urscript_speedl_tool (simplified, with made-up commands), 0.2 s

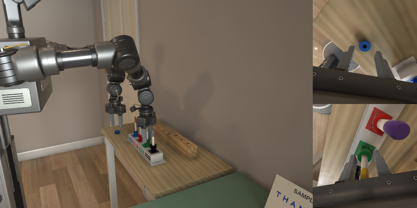R -56 504 1139, 0 100 0, 43 0 90, 37. L -240 527 1395, 0 100 0, 89 0 -46, 45. Base. Camera 582, -1 28 96, 100 2 0

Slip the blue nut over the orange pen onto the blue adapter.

right: speedl(in_tool([0.000, 0.000, 0.000, -0.01, -0.01, -0.01]), a=5)
right: rq_move(168)
left: speedl(in_tool([0.000, 0.000, 0.000, 0.00, 0.00, 0.00]), a=5)
left: rq_move(150)
set_base([0.000, 0.000, 0.00])
